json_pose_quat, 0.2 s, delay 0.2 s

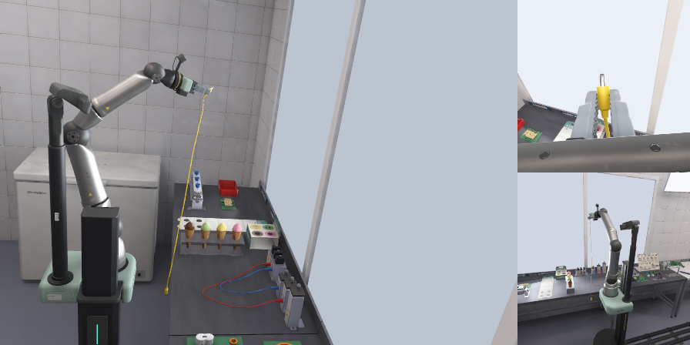R 188 -342 863, 38 -88 -27, -92 -40 0, 12. Base. Camera -1538 -220 1188, 92 -20 -35, -16 -98 13
{"arm": {"position": [0.188, -0.342, 0.863], "rotation": [0.331, 0.666, -0.439, 0.504], "gripper": 0.012}, "base": [0.000, 0.000, 0.000]}

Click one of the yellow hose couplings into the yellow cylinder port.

{"arm": {"position": [0.216, -0.338, 0.918], "rotation": [0.340, 0.645, -0.387, 0.564], "gripper": 0.000}}
